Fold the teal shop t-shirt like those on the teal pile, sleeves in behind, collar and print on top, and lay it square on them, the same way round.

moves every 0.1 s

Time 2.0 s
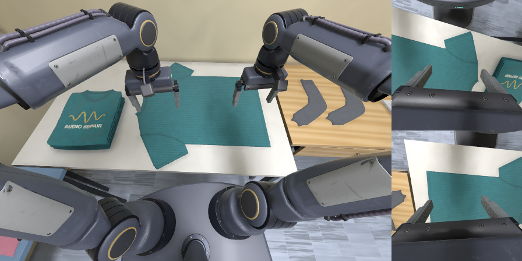C558 R547600342500600500401500487110e575530270 L470594332500600500401500487110e428528266

R500499499500500500460 L500499499500500500460
R502501499500498500460 L499502498500502500460
R506505499500496500460 L498507496500506500460
R509508498500494500460 L496511494500508500500
R511509498500492500460 L496512494500509500460
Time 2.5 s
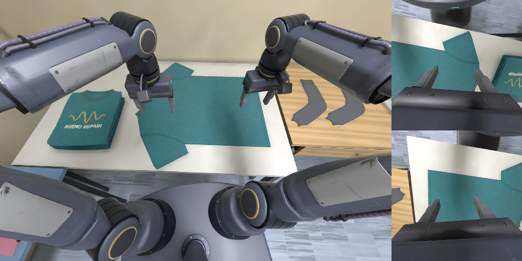C558 R550603342500600500402500480070e575530269 L469598330500600500400500496076e428528265

R512510499500491500470 L496513493500511500463
R513512499500490500500 L495515493500512500500
R514513498501490500500 L495516493500512500500
R515513498501490500500 L495517492501513500500
R515514498500489500500 L495518492501514500500
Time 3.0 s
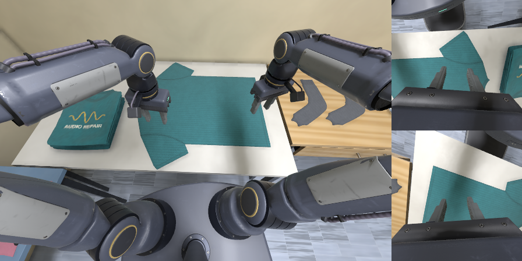C558 R558610342499600500408500461046e575530268 L466607327500600500402500520046e426528263

R516516499500488500500 L494520492500515500500
R516518499500487499500 L495521492500516500500
R516519498500487499500 L495522492500517500500
R516519498500486500500 L495522492500517500500
R516519499501486500500 L495523492500517500500
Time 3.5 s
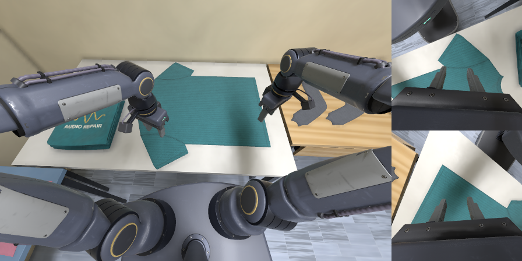C558 R567621342500600500421500439046e575530270 L463620323500600500413500549046e424529263

R516520499501486500500 L495523492500517500500
R516521498500486500500 L495524492500518500500
R515522499500486500500 L495524493500518500500
R515523499500485500500 L495525493500518500500
R514524498500485500500 L496526493500518500500
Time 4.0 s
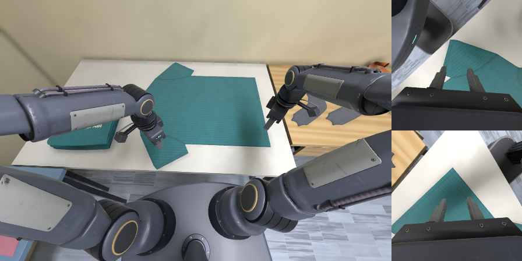C558 R575632342499600500438499421046e577531276 L461632320500600500432500573046e424529267

R512523499501486500500 L496525494500518500500
R511522499501487499500 L496524494500517500500
R510523498500486499500 L497523495501517500500
R509522498500487500500 L497522496501516499500
R508522499500487500500 L497522496500515499500
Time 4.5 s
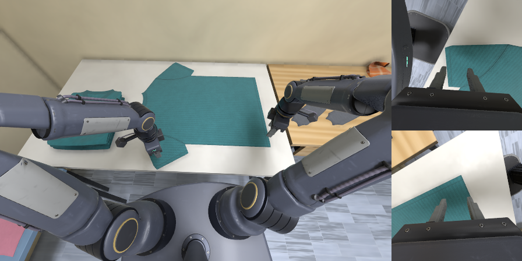C558 R582647341500600500464500407046e579534283 L459647317501600500463500593046e425531274

R506521499500488500500 L498521497500514500500
R505520499500489500500 L499521497500515501500
R504519499501489500500 L499519497500514500500
R503518499501490500500 L498517498500512500500
R502517499500491500500 L498517498501512500500
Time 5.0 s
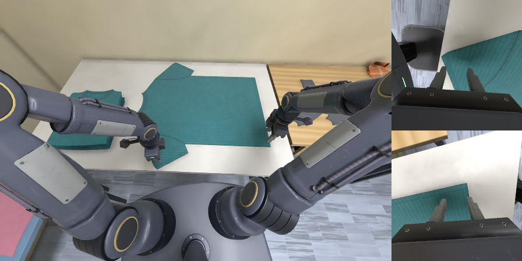C558 R584658341499600500484500401046e583538291 L459658316500600500488500599046e427535285

R501516499500491500500 L499515499501511500500
R501514499500492500500 L500513499500509500500
R500512499500493500500 L500512498500508500500
R499508499501495500500 L499508499500506500500
L499503499
